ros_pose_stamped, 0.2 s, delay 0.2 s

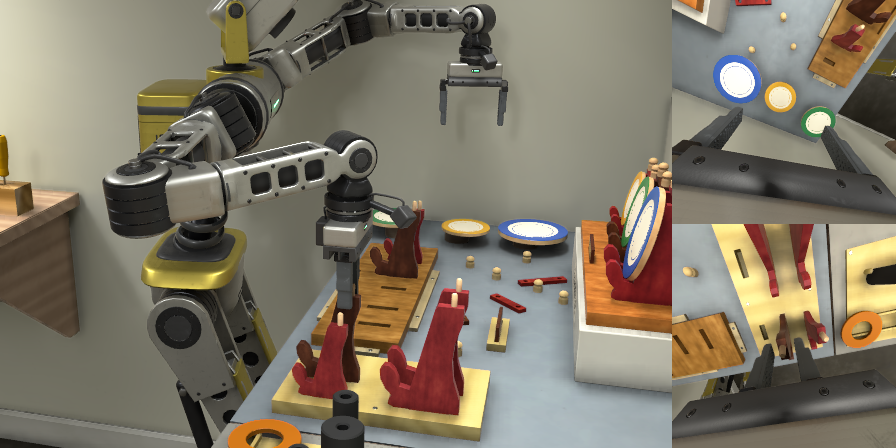R 260 -389 160, 0 0 -100, -20 -98 0, 29. L 500 280 291, 0 0 -100, -100 0 0, 110. Base. Camera 296 -1525 640, -5 95 -31, 100 5 0
right_pose: {position: {x: 0.2597, y: -0.3887, z: 0.1600}, orientation: {x: -0.995, y: 0.101, z: 0.002, w: 0.000}}
right_gripper: {position: 0.0291}
left_pose: {position: {x: 0.5003, y: 0.2801, z: 0.2912}, orientation: {x: 0.707, y: -0.707, z: -0.002, w: 0.001}}
left_gripper: {position: 0.1100}
base: {forward: 0.0000, left: 0.0000, turn_left: 0.000}

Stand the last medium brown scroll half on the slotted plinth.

right_pose: {position: {x: 0.2599, y: -0.3887, z: 0.1398}, orientation: {x: -0.995, y: 0.100, z: 0.001, w: 0.000}}
left_pose: {position: {x: 0.5004, y: 0.2801, z: 0.2911}, orientation: {x: 0.707, y: -0.707, z: -0.001, w: 0.001}}
base: {forward: -0.0002, left: 0.0000, turn_left: 0.000}
